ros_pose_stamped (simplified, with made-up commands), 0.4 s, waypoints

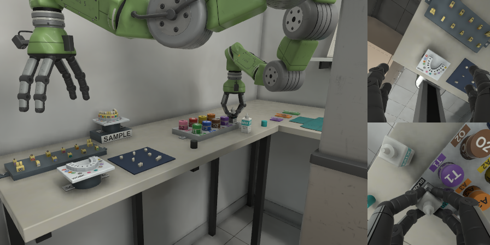R 428 -371 61, 0 0 -100, 74 67 0, 8, tips 19 -12 146, 18 12 146, -18 12 146, -18 -11 146. L 402 351 208, -1 0 -100, 52 -85 0, 126, tips 18 74 147, 18 -74 147, -18 -74 147, -18 74 147. Base. Camera -185 546 304, 68 -68 -26, -71 -71 1
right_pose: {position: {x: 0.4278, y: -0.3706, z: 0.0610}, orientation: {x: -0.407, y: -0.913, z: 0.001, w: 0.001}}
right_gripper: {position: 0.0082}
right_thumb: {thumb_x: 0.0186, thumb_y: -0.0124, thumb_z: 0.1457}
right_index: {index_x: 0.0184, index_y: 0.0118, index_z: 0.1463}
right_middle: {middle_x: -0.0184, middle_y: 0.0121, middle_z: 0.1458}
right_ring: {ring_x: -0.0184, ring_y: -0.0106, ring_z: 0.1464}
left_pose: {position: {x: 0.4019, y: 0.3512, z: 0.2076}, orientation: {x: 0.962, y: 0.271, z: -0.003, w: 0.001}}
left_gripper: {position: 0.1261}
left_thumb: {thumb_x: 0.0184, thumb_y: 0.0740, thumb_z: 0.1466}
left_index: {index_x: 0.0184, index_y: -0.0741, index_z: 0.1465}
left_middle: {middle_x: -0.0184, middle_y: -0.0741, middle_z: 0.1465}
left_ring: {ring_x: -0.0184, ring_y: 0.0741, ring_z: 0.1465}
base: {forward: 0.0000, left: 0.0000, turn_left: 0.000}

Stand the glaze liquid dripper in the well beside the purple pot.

right_pose: {position: {x: 0.4271, y: -0.3699, z: 0.0573}, orientation: {x: -0.407, y: -0.913, z: 0.002, w: 0.000}}
right_gripper: {position: 0.0000}
right_thumb: {thumb_x: 0.0179, thumb_y: -0.0031, thumb_z: 0.1419}
right_index: {index_x: 0.0184, index_y: -0.0050, index_z: 0.1395}
right_middle: {middle_x: -0.0184, middle_y: -0.0010, middle_z: 0.1399}
right_ring: {ring_x: -0.0184, ring_y: 0.0054, ring_z: 0.1393}
left_pose: {position: {x: 0.4018, y: 0.3515, z: 0.2076}, orientation: {x: 0.962, y: 0.271, z: -0.002, w: 0.001}}
base: {forward: 0.0001, left: 0.0000, turn_left: 0.000}
